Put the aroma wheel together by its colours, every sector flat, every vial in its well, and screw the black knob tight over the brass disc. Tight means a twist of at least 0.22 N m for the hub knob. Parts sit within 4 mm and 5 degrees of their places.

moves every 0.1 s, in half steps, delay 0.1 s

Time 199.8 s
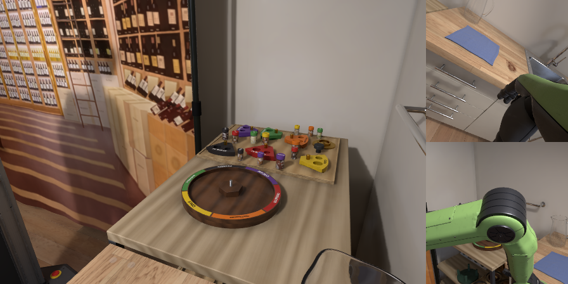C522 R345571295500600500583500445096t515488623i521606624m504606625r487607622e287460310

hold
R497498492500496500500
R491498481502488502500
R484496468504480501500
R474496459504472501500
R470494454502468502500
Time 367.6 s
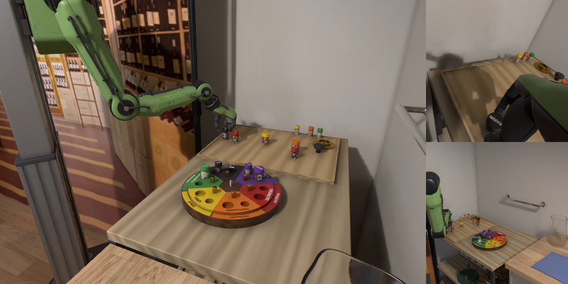C522 R508594515495597526599500517019t515522624i515569626m506543574r490541566e422552462

Rt500504500i500493500
Rt500505500i500497500
Rt500504499i501494498
Rt500508498i501490497m500500497r500500498
Rt501510497i502488496r500500497
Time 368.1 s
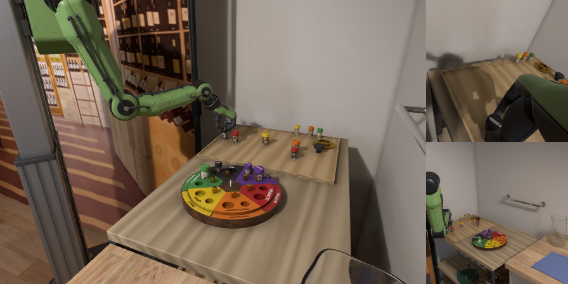C522 R508594515495597526599500517014t515525625i515564626m506543574r490541566e422552462

Rm500500497r500500497
Rt501512497i502489497m500500497r500500497
R500496498m500500497r500500497
R499474492500502500500t501511498m500500497r500500497
R500452482500506502500
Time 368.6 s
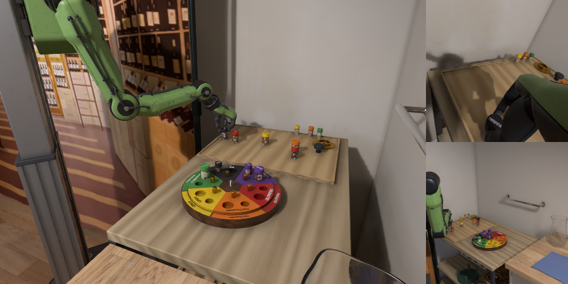C522 R508594515495597525599500517014t515525624i516564626m506544569r490541560e422552462

R498444454501516504500m500500497r500501497
R496450426503524504500
R497458406502532502500m500500497r500501498
R500464395500534502500
R502470391500536502500m500501498r500501499
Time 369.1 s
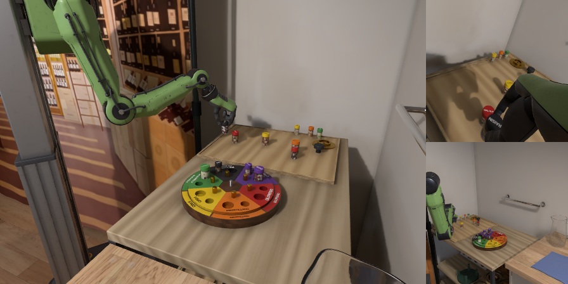C522 R508581498499596528600502498014t515525624i516564626m507544565r490542557e421553452

R504474391498538500500
R503478389498538500500
R503482389498538498500
R503484389498540498500
R503486389496540497500
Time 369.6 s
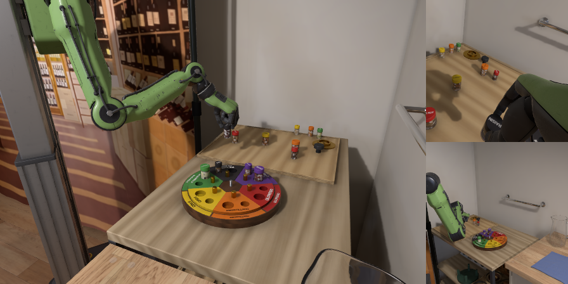C522 R509575470508596526594501465014t515525624i516564626m507545563r490543556e422551429

R501490389496540497500
R501496389496538497500
R502504391493536495500
R500516397496532497500
R500538425498522498500
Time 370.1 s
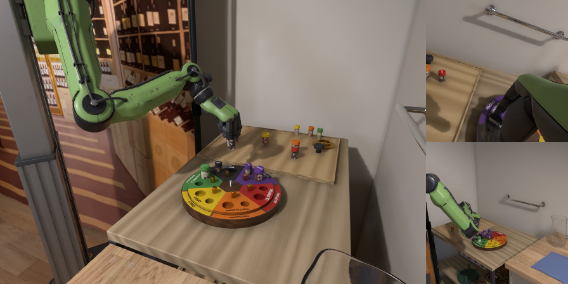C522 R510575442519597517577497436014t515525624i516564626m507545563r490543556e422542407

R501554460502510502500
R502552484503502504500
R499540496503500504500t502512497m500501499
R500522500
hold
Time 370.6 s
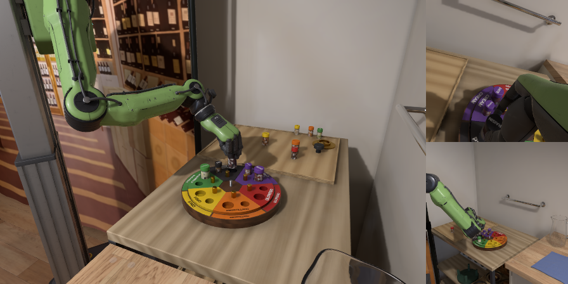C522 R510586434518597518572499431014t515525624i516564626m507545563r490543556e420540402

hold
hold
R500502500
R500506500502502500500
R500510500502504502500
R500510500
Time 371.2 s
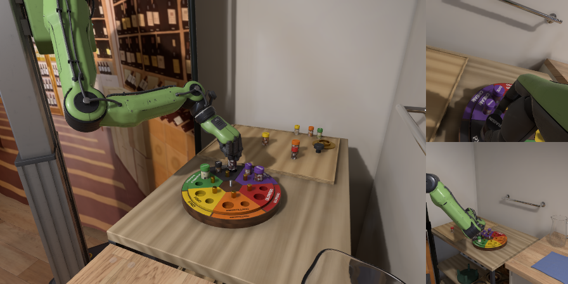C522 R510587434518597518572499431014t516526624i516564626m507546562r490543556e420540403

R500510500500502502500
R500510500
R500512500500502502500
R500510500
R500508500500500500500
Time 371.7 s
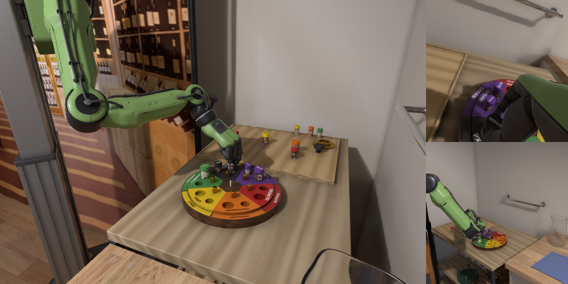C522 R510590434517597519571501429014t516526624i516564626m507546562r490543556e420541404

R500504500
R500502500
hold
hold
Rt501508499i501491498
R500496502t500503499i500497499
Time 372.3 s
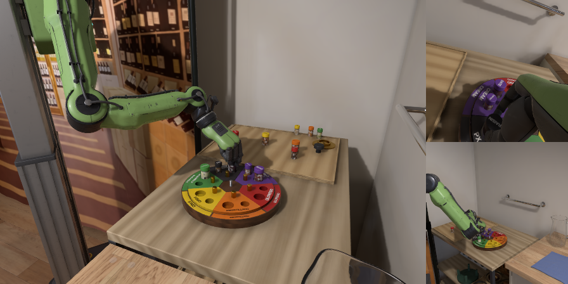C522 R510591434517597519571502429014t516526624i516564626m507546562r490543556e420541405

R500494502t500499500i500501500
R500490502t500498500i500502500
R499474504498500498500t500497500i500503500
R500458514498498498500t500496500i500504500
R506458548498486498500t500493500i500510500m500499505r500499504
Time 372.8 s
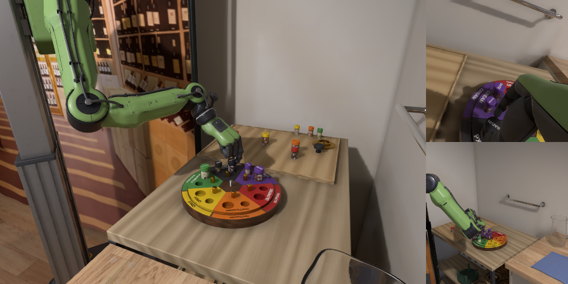C522 R510587434517597518571501429019t516522624i515567626m507546562r490543556e420541404

R515468583502474500500t500496500m500499506r500499505
R518484605504466501500m500500506r500499505
R519498612504462503500m500500506r500499505
R517508615503460504500m500499505r500499505
R517512615502460502500m500499504
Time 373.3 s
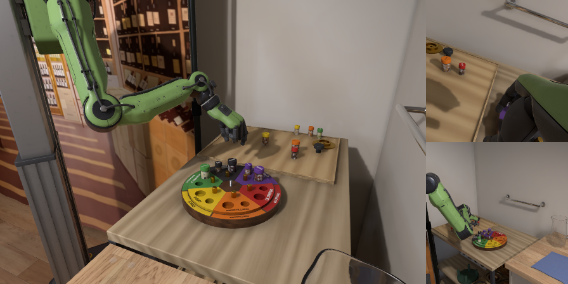C522 R514582457511597523586502449028t516518624i515577626m507544571r490541563e423546417

R515514613502460500500
R513516611502460498500
R513516609500462498500
R510514604498464498500
R508512592497466496500
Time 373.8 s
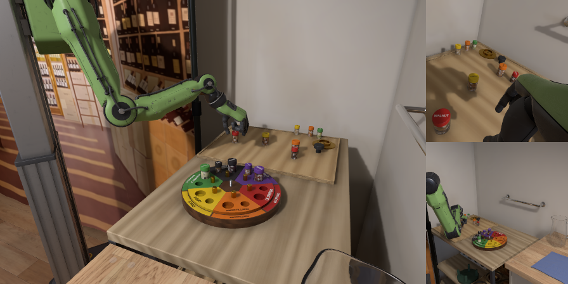C522 R517586485503597526598502482028t516518624i515577626m507544574r490540566e426551440

R506510576497472496500
R504508558497478496500
R503504540499486496500
R501502522500492498500
hold
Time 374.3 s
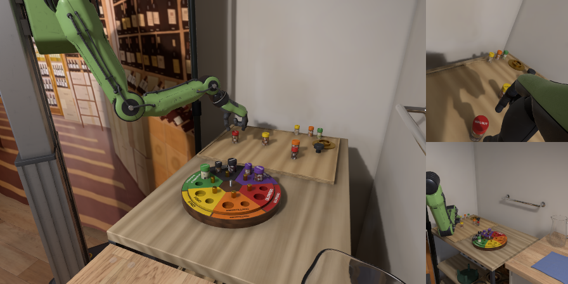C522 R519588501500597524600499502028t516518624i515577626m507544574r490540566e429551453

hold
hold
hold
R500504512502498500500
R499508522502498502500
R499518522502498502500
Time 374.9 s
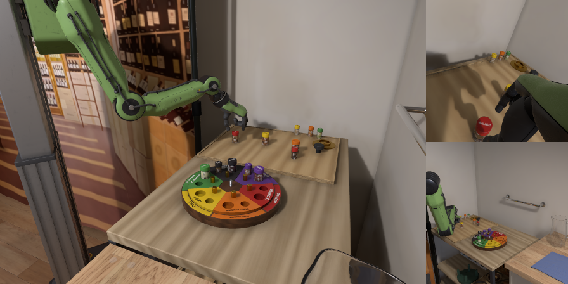C522 R518588503500597525600499504028t516518624i515577626m507544574r490540566e429551455

R500526512
R499526504
R500520500
R500512500500500500500
hold
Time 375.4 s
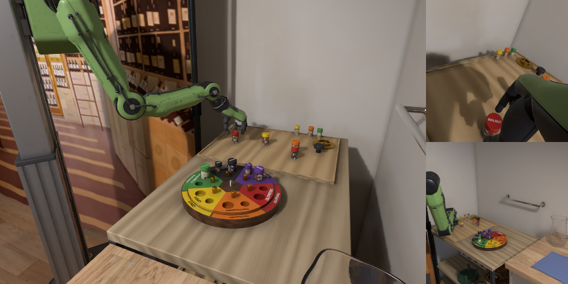C522 R518594505499597526600500504028t516518624i515577626m507544574r490540566e429551457

hold
hold
Rt500504500i500494500
Rt500505500
Ri500493499
Rt500504500i500493499
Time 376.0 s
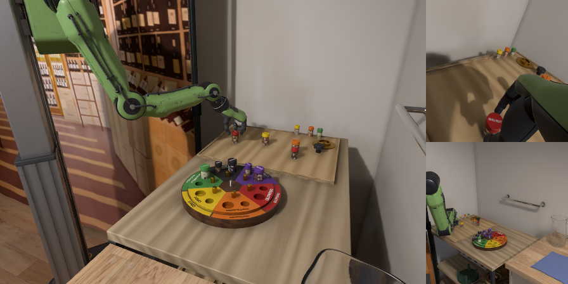C522 R518594505499597526600500504021t516521624i515571626m507544574r490540566e429551457

Rt500504500i500494500
Rt499504500
Rt499504500i500496500
Rt500502499i500497499
Rt501506499i501493498m500500499r500500499
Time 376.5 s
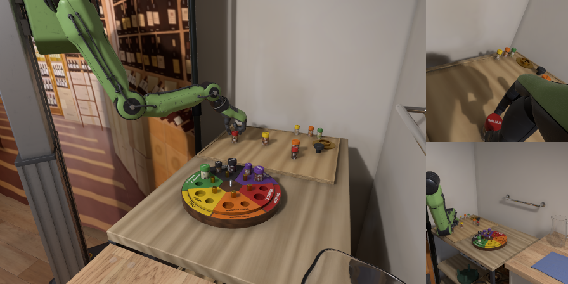C522 R518594505499597526600500504015t515525625i515566626m507544574r490540566e429551457

Rt501510498i501489497m500500497r500500497
Rt501510498
Rt500511497m500500497r500500497
R500496500m500500497r500500497
R501476494500502500500t501510498m500500497
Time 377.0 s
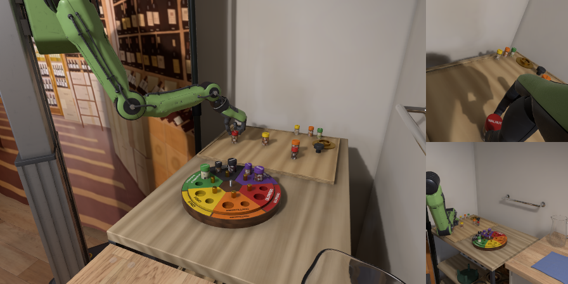C522 R518594505499597526600500504013t515526624i515564625m507544570r490541562e429551457

R504452483500506500500m500500497r500500497
R510442454500516500500
R514444423500526502500m500500497r500501497
R515456403500534502500
R514464395500538502500m500500497r500501498
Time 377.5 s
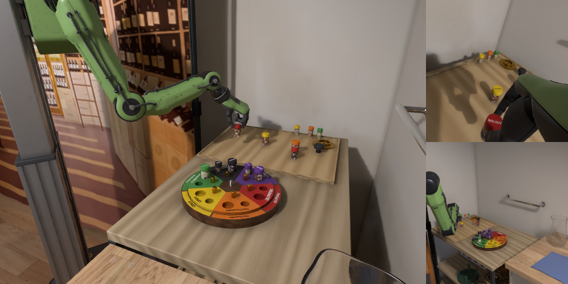C522 R521582494502597526600501491014t516526624i515564625m507544566r490541558e430550451

R514474395500540502500
R514478397500538502500
R513482399498538502500m500501499r499501499
R511484402498538502500
R509488404498538502500
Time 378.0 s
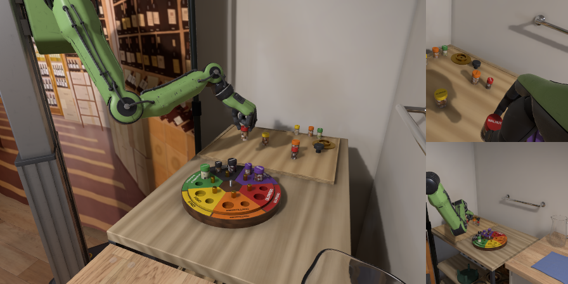C522 R524576468509597524591502458014t516526624i515564625m507545563r490542556e433548433

R508490406498538500500
R506490408498540500500
R504490413498540500500
R505494415498538500500
R503496415496538501500
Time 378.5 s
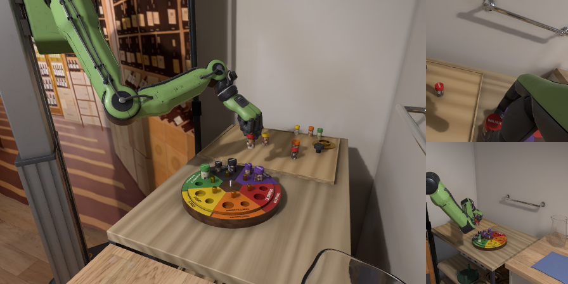C522 R526574445516597519571502429014t516526624i515564625m507545563r489543556e436542419

R501498415496538501500
R499498419496538499500
R499500419498538498500
R497502420496540499500
R495504420496538499500
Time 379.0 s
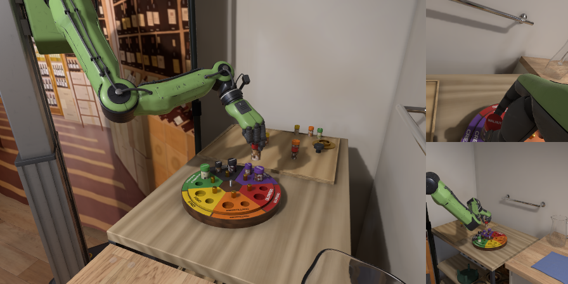C522 R527574423522597510543500410014t516526624i515564625m507545563r489543556e438537411

R496508422496538497500
R494514422497538496500
R492522424498538498500
R491530435498532498500
R493538446500524498500
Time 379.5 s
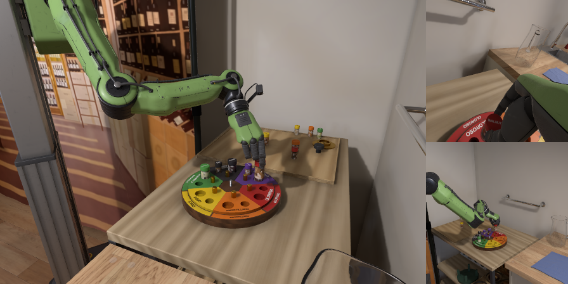C522 R526578403525597500510497401014t516526624i515564625m507545563r489543556e440533406

R494540469502512500500
R496536488
R498522500502500500500
hold
hold
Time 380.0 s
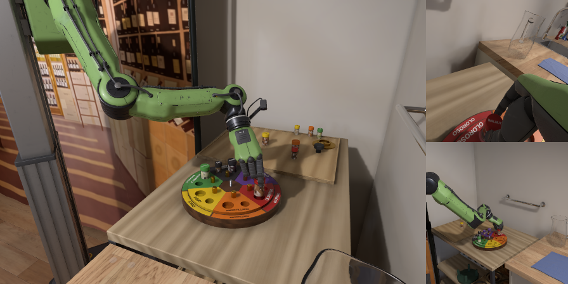C522 R525587398526597499502499400014t516526624i515564625m507545563r489543556e440533407

hold
R500500500500502500500
R500504498500504500500
R500508498502504500500
R500510500502504500500
R500512500
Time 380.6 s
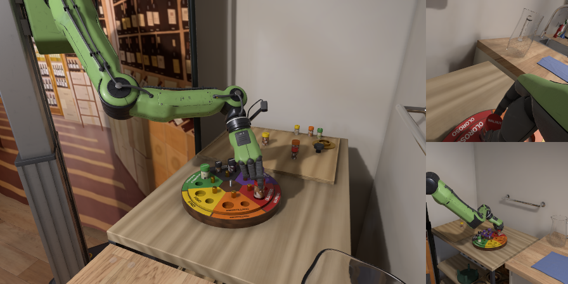C522 R525588397526597499500499400014t516526624i515564625m507545563r489543556e440534407

R500512500502502500500
R500512498502502500500
R500510500
R500508500
hold
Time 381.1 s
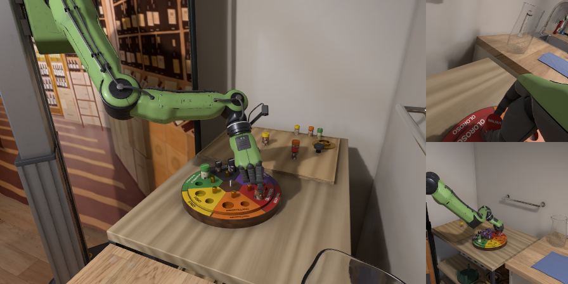C522 R525591397526597501499501400014t516526624i515564625m507545563r489543556e440534408

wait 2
Rt500505499i501495499
R498496500t499500500i500499500
R498494500t500498500i500501500
R500490502t500497500i500503500
R503472504498500500500t500497500i500504500
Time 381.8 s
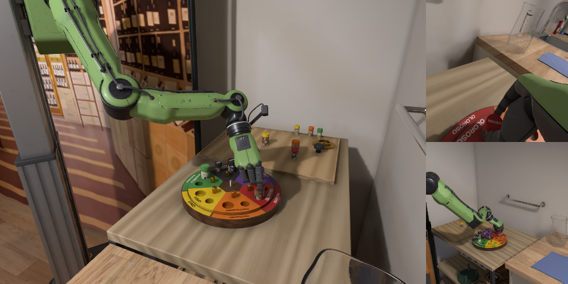C522 R525591397526597500499501400016t515524625i515566626m507545563r489543556e440534408

R508452511496498501500t500493500i500509500m500499503r500499502
R525438533498488502500t500495500i500508500m500499507r500499505
R544434557503478504500m499498507r500499506
R557440577507470505500m499500506r501499506
R562452585509464507500m500500504r501499505
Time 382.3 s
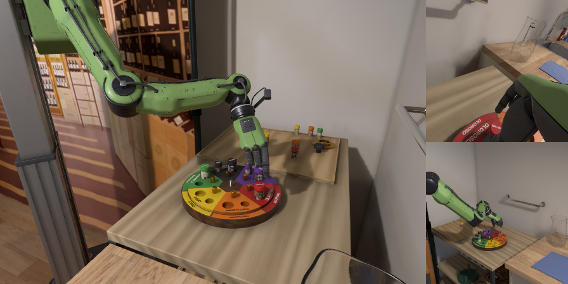C522 R530579404525597502506500400027t515518624i515575626m507543569r489542560e444532409

R562460587509462507500m500500503
R560464585509460505500m500500502r500500502
R558468585508460503500r500500501
R556472585506460501500
R554472586506460499500
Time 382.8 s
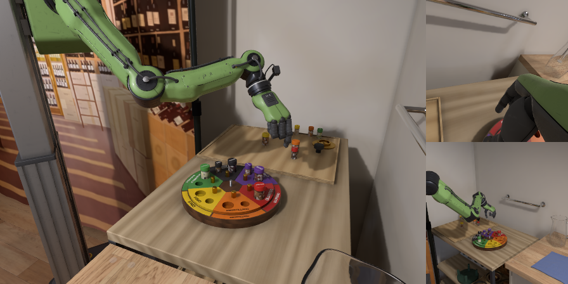C522 R545568425516597515538508408027t515517624i515576626m506543574r490541566e455530422

R552474586504460499500
R552472584502460498500
R549474582501460496500
R547474582499460494500
R543474583499460494500
